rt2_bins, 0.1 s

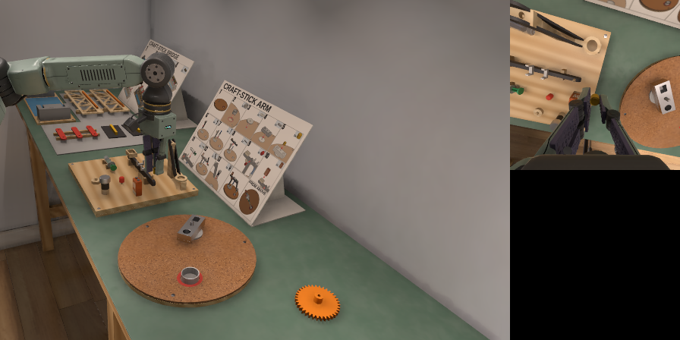R 682 45 95, 1 0 -100, -5 -100 0, 14. Base. Camera 82 -665 560, 74 51 -44, 61 -78 13

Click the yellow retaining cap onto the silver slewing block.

0 121 112 128 127 128 141 238 128 128 128
